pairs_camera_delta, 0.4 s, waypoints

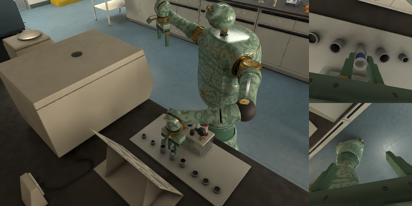R 54 -389 1443, 3 77 64, -36 -59 72, 110. L 90 224 1134, 3 77 64, -72 -43 55, 27. Base. Camera 990, -3 -77 -64

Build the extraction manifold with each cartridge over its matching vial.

R: position x=+0 y=+0 z=+0 | L: position x=+2 y=-50 z=-34 rotation rx=+0.1 ry=+0.0 rz=+0.0 grip=-15
